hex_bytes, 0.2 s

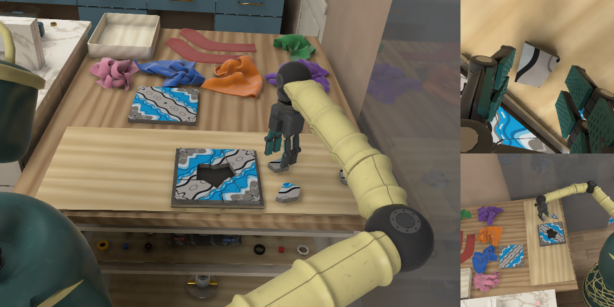R 188 731 973, -1 100 -1, 58 -1 -82, 55. Base. Camera 1615, 4 60 80, 100 -6 0

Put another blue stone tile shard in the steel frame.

8227FA82180080080081C800800800
